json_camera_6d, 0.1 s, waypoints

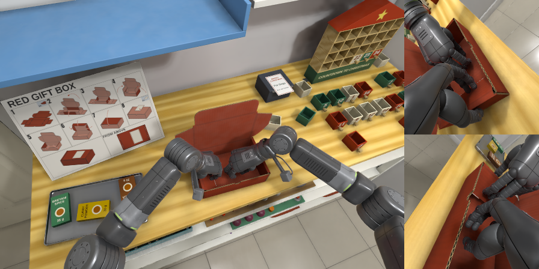R 128 137 851, -5 47 88, -98 16 -14, 18, tips 15 32 123, 23 63 124, 6 67 125, -10 40 65, -22 39 58. L 7 143 800, -23 48 85, -93 15 -34, 38, tips 15 -20 125, 24 -73 125, 6 -73 126, -10 -40 66, -21 -39 60. Base. Camera 795, 2 -56 -83
{"right": {"position": [0.128, 0.137, 0.851], "rotation": [0.202, 0.868, -0.453, -0.978, 0.156, -0.138], "gripper": 0.018, "thumb": [0.015, 0.032, 0.123], "index": [0.023, 0.063, 0.124], "middle": [0.006, 0.067, 0.125], "ring": [-0.010, 0.040, 0.065], "little": [-0.022, 0.039, 0.058]}, "left": {"position": [0.007, 0.143, 0.800], "rotation": [0.291, 0.864, -0.412, -0.929, 0.153, -0.336], "gripper": 0.038, "thumb": [0.015, -0.020, 0.125], "index": [0.024, -0.073, 0.125], "middle": [0.006, -0.073, 0.126], "ring": [-0.010, -0.040, 0.066], "little": [-0.021, -0.039, 0.060]}, "base": [0.000, 0.000, 0.000]}

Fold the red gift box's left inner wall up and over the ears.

{"right": {"position": [0.132, 0.146, 0.863], "rotation": [0.206, 0.864, -0.459, -0.978, 0.165, -0.127], "gripper": 0.024, "thumb": [0.015, 0.028, 0.124], "index": [0.024, 0.066, 0.125], "middle": [0.006, 0.067, 0.125], "ring": [-0.010, 0.040, 0.065], "little": [-0.021, 0.039, 0.058]}, "left": {"position": [0.005, 0.145, 0.805], "rotation": [0.279, 0.864, -0.419, -0.927, 0.128, -0.353], "gripper": 0.019, "thumb": [0.016, -0.028, 0.123], "index": [0.024, -0.070, 0.125], "middle": [0.006, -0.070, 0.124], "ring": [-0.010, -0.040, 0.065], "little": [-0.021, -0.039, 0.058]}, "base": [0.000, 0.000, -0.001]}
